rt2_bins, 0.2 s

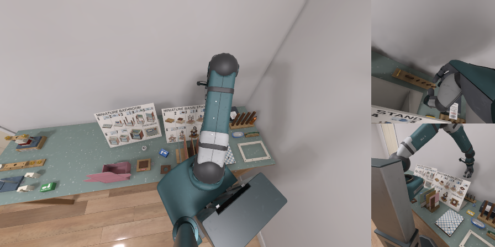R 506 -373 258, -26 25 -93, 69 -63 -36, 9, tips 17 30 106, 18 65 108, 6 43 74. Base. Head -32 56. Camera 0 134 948, 47 -30 -83, -53 -85 0

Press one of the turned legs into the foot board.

0 130 116 105 128 129 126 230 128 128 128 128 128 128 128 128 128 128 128 128 128 128
